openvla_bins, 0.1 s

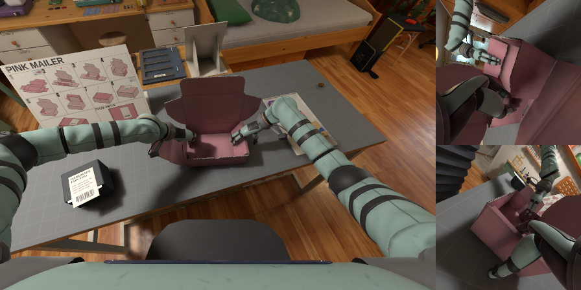R 107 -9 712, -6 55 83, -99 3 -10, 73, tips 13 -3 104, 17 82 105, 4 82 106. L -119 -22 711, -1 13 99, -100 7 -2, 0, tips 11 -34 103, 16 -44 104, 4 -43 104. Base. Head 0 55. Camera 626, 0 -54 -84

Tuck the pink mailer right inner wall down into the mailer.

124 128 128 128 128 128 218 128 130 128 128 128 128 128 129 128 128 128 128 128 128 128 0 128 128 128 128 128 128 128 128 128 128 128 128 128 128
